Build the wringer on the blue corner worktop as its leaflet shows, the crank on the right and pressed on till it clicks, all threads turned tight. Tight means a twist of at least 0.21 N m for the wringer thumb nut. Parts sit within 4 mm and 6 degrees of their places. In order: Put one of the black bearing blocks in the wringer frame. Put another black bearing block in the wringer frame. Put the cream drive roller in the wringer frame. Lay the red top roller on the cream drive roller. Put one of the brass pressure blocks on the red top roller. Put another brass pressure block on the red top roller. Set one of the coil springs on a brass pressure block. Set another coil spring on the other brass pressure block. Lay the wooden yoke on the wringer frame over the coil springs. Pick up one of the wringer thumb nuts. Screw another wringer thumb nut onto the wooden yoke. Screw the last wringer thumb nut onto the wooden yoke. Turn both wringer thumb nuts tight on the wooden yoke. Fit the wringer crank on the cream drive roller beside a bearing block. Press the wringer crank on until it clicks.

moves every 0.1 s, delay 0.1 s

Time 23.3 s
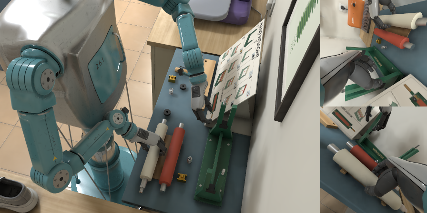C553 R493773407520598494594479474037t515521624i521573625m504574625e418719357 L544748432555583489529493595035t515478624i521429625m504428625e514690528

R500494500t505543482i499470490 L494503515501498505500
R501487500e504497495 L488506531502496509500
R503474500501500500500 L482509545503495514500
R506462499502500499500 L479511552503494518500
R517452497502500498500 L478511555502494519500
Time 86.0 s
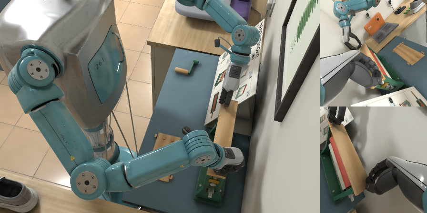C553 R547718361500600499597500524024t515526625i524566625m507565626e456690341 L556718428500600500527500596025t515474625i524435626m507434626e525665509

R501500499t500498500i500502500m500502500 L502500500t500502500i500498500m500498500
R506499490501498500500t500498500i500502500m500503500 L512500501501498500500t500502500i500497500m500497500
R511499484t500496500i500503500m500503500 L520499502501495500500t500504500i500496500m500496500
R511499496500498501500t500497500m500504500 L510499506500494500500t500502500i499498499
R506500514500497501500t500499500 L493500511500494500500i499501499
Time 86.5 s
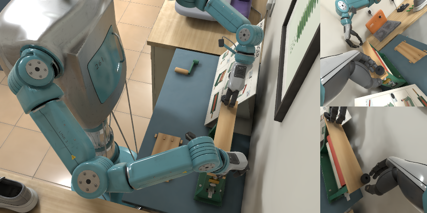C553 R550718357500600500596500527032t515522625i524570625m507569626e459688341 L560718429499600500522500598034t515478625i525428626m507430626e525665508

R498499523 L480500511500494500500i499502499e499495529
R490499525500498499500 L474500506500495500500i500506499
R486500522500497499500t507506500 L476500498500495500500i500508498m500502499
R485500513500498500500t507508499 L483501492500495500500i500503499m500505498
R486501498500498501500t502503500 L496500486500495500500i500500501m500503499
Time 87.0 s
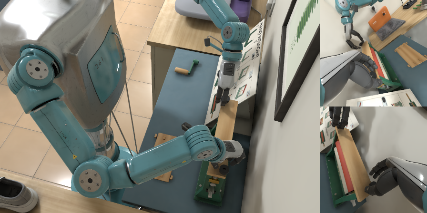C553 R545718367500600500595500531033t516523625i524570625m507571626e456690342 L550718430500600500511500599033t515478625i524431624m506429625e525663517

R489500486501498500500t499501500i499501500 L506500483500495501500i500498501
R495501479501498500500t499499500 L516500487500494500500
R502501476500498500500 L522500494500494500500m500499500
R510501475499498501500m499493498 L525500501500495499500t496497499
R515502478499498501500m499490498 L523501505500495499500t493493499
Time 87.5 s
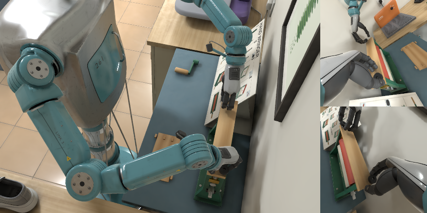C553 R545718359500600500593500536037t516523624i525576626m507574626e455689339 L558718426499600501501499600038t518482625i524430625m507429625e525663510

R518502488500498500500i499494499 L513500512500494500500t496493499
R517500504500498500500m500499500 L501499519500493500500t500498500
R509498523500497500500i500499500m500501500 L484499518500492499500t501501500e498491530
R498499533499497500500m500502500 L469501509500492500500e498488527
R483500528500497500500 L465502492500493501500
